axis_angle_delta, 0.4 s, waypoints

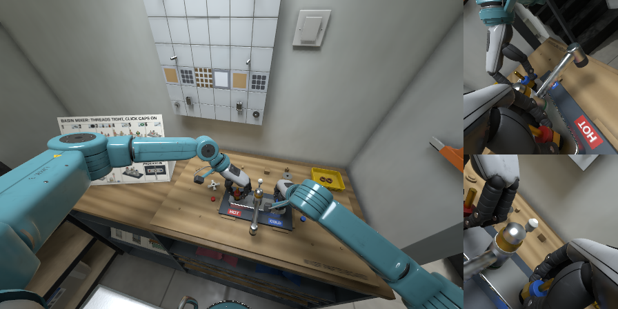R 469 -72 82, 0 1 -100, 99 13 0, 17, tips 15 30 124, 24 62 126, 6 62 125. L 469 79 81, 0 0 -100, -7 100 0, 17, tips 16 -30 124, 25 -62 125, 6 -61 126. Base. Camera 146 20 578, 72 18 -67, 24 -97 0

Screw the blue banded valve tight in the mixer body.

right position: 0.0 0.0 0.0; rotation: -0.01 0.00 -1.00 31.2; gripper: 0.3; thumb: 0.0 0.3 -0.1; index: -0.1 -0.1 -0.1; middle: 0.0 -0.1 -0.1
left position: -0.1 0.0 -0.1; rotation: 0.00 0.00 -1.00 31.2; gripper: 0.2; thumb: 0.0 -0.2 0.0; index: -0.1 0.0 0.0; middle: 0.0 0.1 -0.1
base: 0.0 0.0 0.0
